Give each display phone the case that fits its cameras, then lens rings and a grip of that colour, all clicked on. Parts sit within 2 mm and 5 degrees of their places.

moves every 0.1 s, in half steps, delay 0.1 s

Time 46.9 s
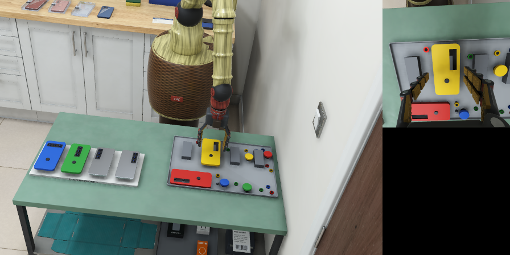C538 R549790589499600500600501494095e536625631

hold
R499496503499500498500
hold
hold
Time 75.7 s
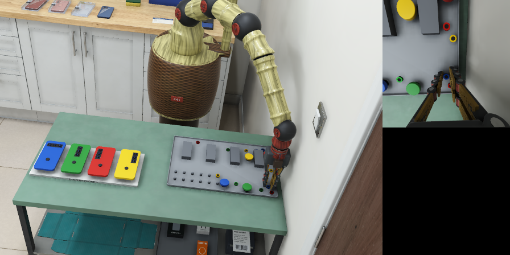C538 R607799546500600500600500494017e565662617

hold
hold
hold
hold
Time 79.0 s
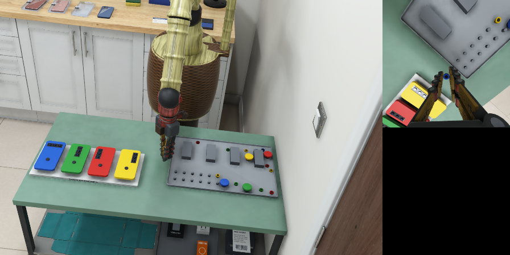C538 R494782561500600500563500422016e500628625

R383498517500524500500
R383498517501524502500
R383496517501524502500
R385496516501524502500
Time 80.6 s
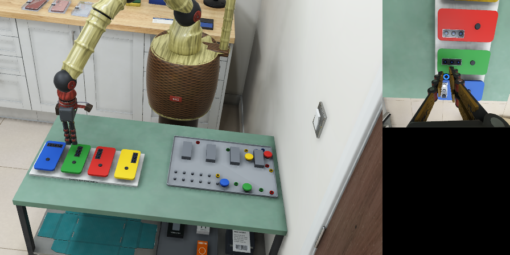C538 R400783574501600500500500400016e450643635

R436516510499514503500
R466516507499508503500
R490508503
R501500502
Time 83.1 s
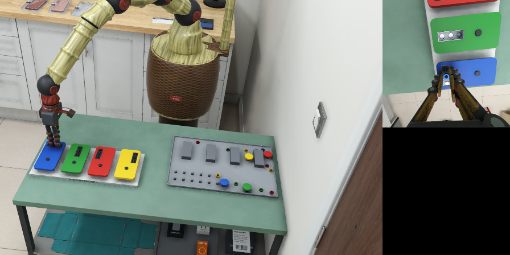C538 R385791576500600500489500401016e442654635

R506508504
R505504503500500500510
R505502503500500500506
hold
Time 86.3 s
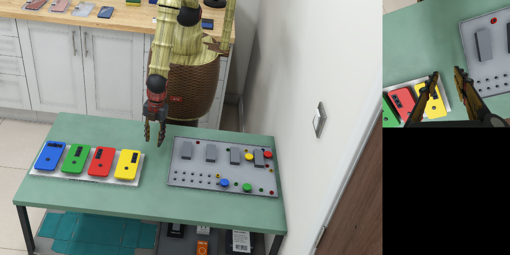C538 R489782583499600500597500474044e497621634

R599498508499460498500
R597498509499462498500
R597498509502462499500
R597496509501460497500
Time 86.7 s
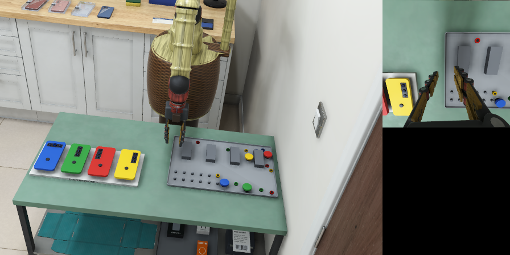C538 R510782584499600500600501502044e509620634

R599496508499460498500
R597496509499462498500
R597496509499462498500
R597496509499460498500
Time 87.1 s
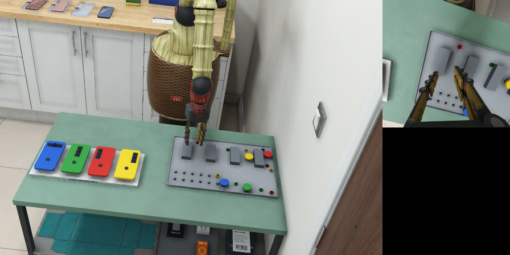C538 R531782586499600500595501530044e522620635

R597498509499460498500
R597498509501462497500
R597496509501462497500
R597496509499460498500
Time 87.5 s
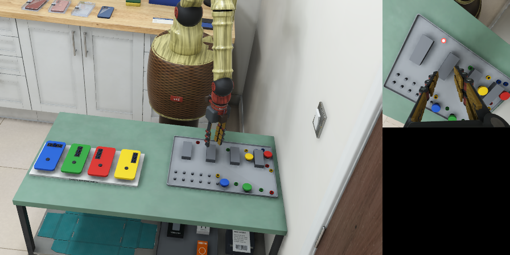C538 R551782587499600500583501556044e534621636

R597496509499460498500
R597496509499460498500
R599496508501462497500
R597496509501462497500
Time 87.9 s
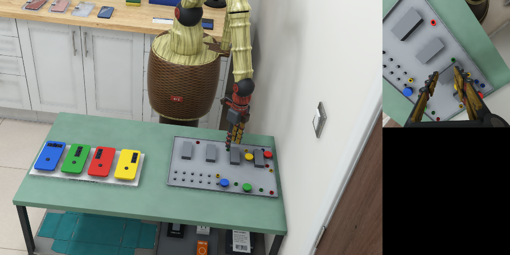C538 R572782588499600500563501578044e546623638

R597496509499460498500
R597498509499460498500
R597502509499460498500
R597504509499462498500
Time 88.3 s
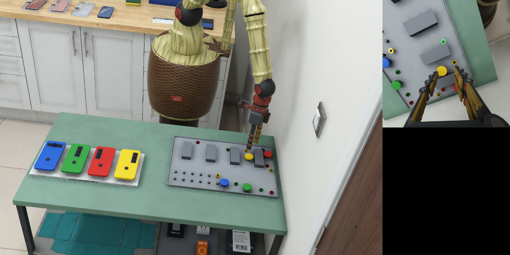C538 R593782590499600500539500592044e557626640

R591514508499464498500
R580522508501468497500
R554526506501478497500
R527524504499488498500
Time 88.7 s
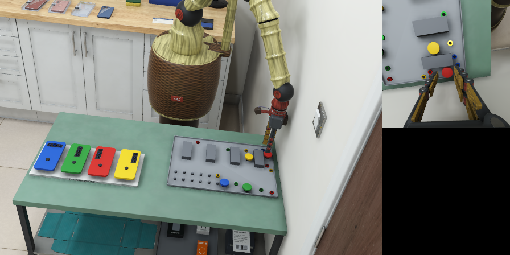C538 R613787591499600500513500599044e570635640

Re523512480
R499502503
hold
R499498503
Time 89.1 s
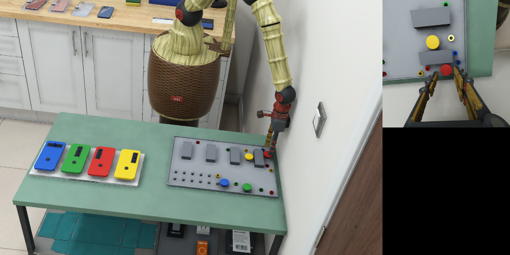C538 R614789591500600500511500599044e571636640

hold
hold
R497498503
R495498504
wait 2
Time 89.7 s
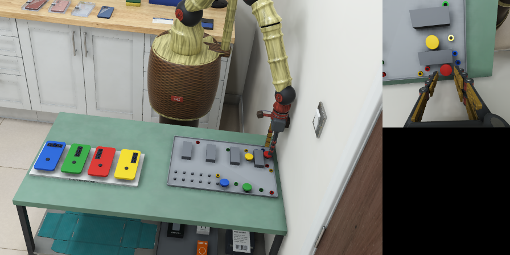C538 R613790591500600500511500599044e571636640

R496510501
R494524502
R495528504
R498518501500500500483
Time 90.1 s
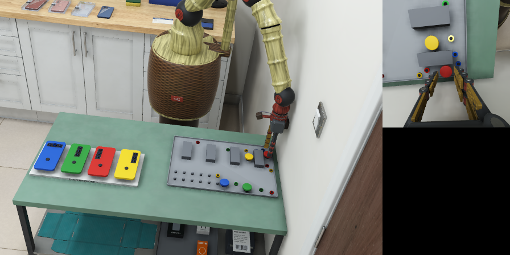C538 R613792591500600500512500599044e572638639

R499510503
hold
R499498503
hold
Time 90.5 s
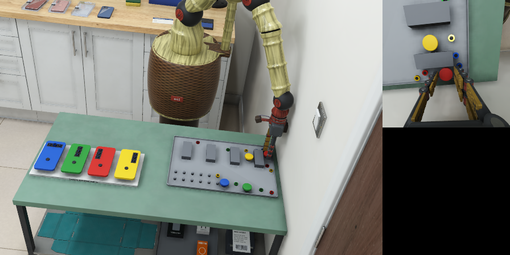C538 R613796591500600500512500599042e572640638

hold
hold
hold
R498480501
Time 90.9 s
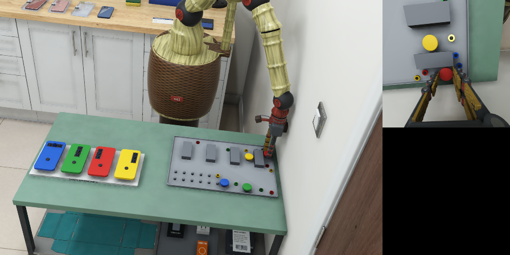C538 R613796591500600500512500599036e572640638

R496462501
R482434497499502498500
R461420496500506500500
R431430487500510500500
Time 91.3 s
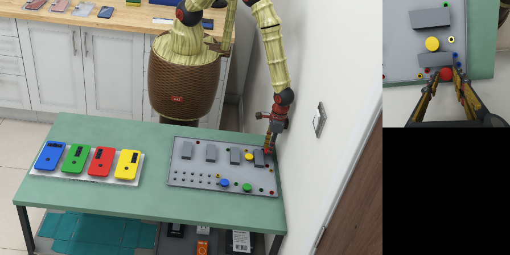C538 R611787591501600500512500599036e567631641

R403456481501514502500
R390482477501516502500
R388492473501518502500
R388498477501518502500
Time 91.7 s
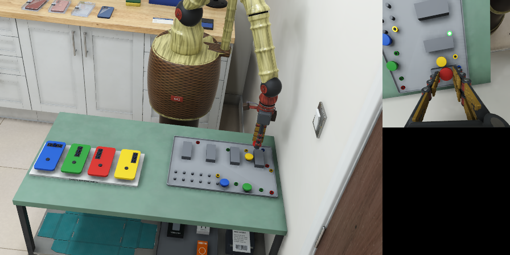C538 R594779587501600500521500598036e558625640

R390498477500516500500
R388498477499516503500
R387496475499518503500
R388496477499518503500
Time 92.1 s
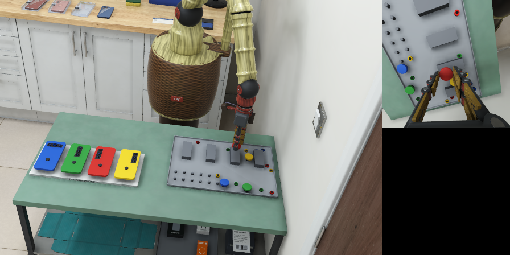C538 R568779581501600500534500594036e542623635

R388498477500516500500
R388498477501516502500
R387496475501518502500
R387496475499518503500
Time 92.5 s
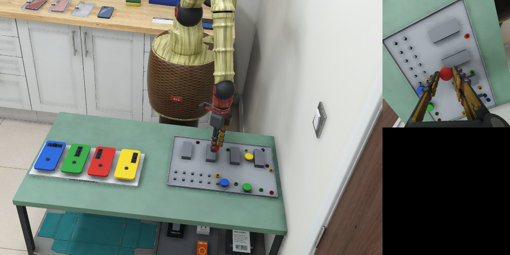C538 R548779577501600501544499590036e532622632

R388496477499516503500
R388498477499516503500
R389498475499516503500
R389498475501518502500
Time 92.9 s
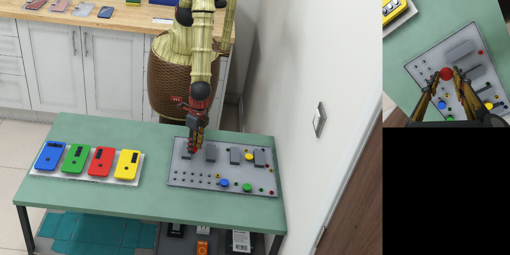C538 R525779571501600500555499584036e519622630

R387496475500518500500
R388496477498516501500
R387496475499516503500
R390496477499516503500
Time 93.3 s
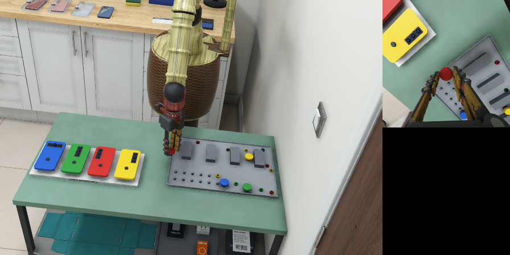C538 R499779565501600500566499575036e503625627

R390496477501518502500
R390496477501518502500
R387498475499516503500
R389498475499516503500
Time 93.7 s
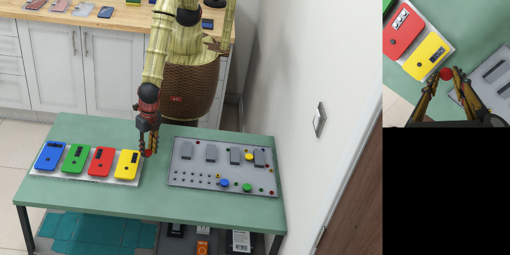C538 R479779561501600501574499568036e493628626

R390498477498518501500
R390498477498518501500
R391500476499516503500
R398506478501514502500
